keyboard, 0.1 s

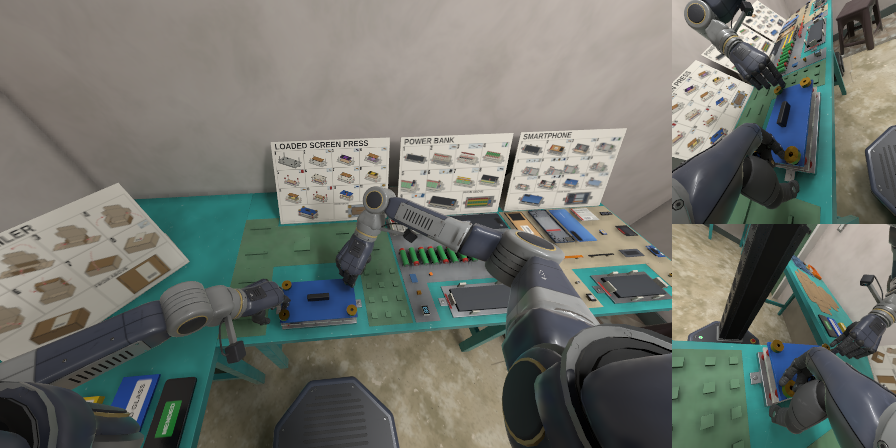R 57 587 303, 0 100 -1, -57 0 -82, 18, tips 15 22 124, 17 65 124, 7 44 74, -10 40 66, -21 39 59. L -155 586 202, 0 100 0, -76 0 -65, 21, tips 15 -22 125, 14 -72 126, 6 -43 74, -10 -40 66, -21 -39 60. Base. Camera 665, 0 76 65, 100 0 0

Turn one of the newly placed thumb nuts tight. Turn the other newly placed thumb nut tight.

R> a5 r1 w2 z6 index -1 2 -1 L> d5 s4 z5 index 0 -1 0
